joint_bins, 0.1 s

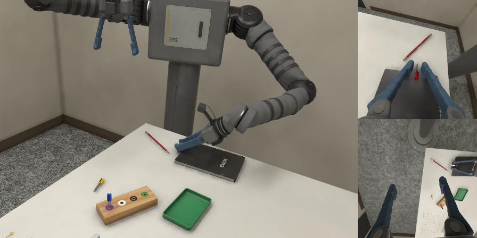R joints 97 54 -68 130 -120 138 -145, 354 -217 324, 0 0 -100, 13 99 0, 124. L joints 44 42 -65 99 -99 76 -91, 427 43 22, -24 -72 -65, -95 31 0, 22. Camera 1349 80 574, -90 -5 -44, -10 99 9

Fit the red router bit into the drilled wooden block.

128 128 128 128 128 128 128 255 127 129 129 129 128 127 127 0
